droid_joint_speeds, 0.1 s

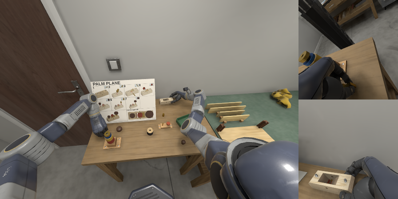R joints 26 53 30 35 30 -72 -27, 655 -391 30, 15 65 -74, 98 -22 1, 32, tips 15 25 124, 23 72 125, 7 72 125, -10 42 56, -22 41 51. L joints 18 71 -82 39 93 -111 -145, 503 179 23, 0 0 -100, 98 20 0, 0, tips 15 -39 124, 16 -53 126, 6 -44 66, -9 -40 59, -21 -40 53. Torso joints 618. Base. Head -17 43. Camera 115 -25 625, 70 -21 -69, -29 -96 0

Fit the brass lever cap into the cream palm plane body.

[-0.10, -0.11, -0.02, 0.74, -0.04, -0.49, 0.37, 0.82, 0.000, 0.000, 0.000, 0.000, 0.000, 0.000, 0.000, 0.000, 0.000, 0.000, 0.000, 0.000, 0.000, 0.000, 0.000, 0.13, 0.24, -0.04, 0.29, 0.26, -0.17, 0.23, 1.00, 0.000, 0.000, 0.000, 0.000, 0.000, 0.000, 0.000, 0.000, -0.012, -0.009, -0.009, -0.012, 0.000, 0.000, 0.000, 0.006, 0.000, 0.000, 0.00, 0.00, 0.00]
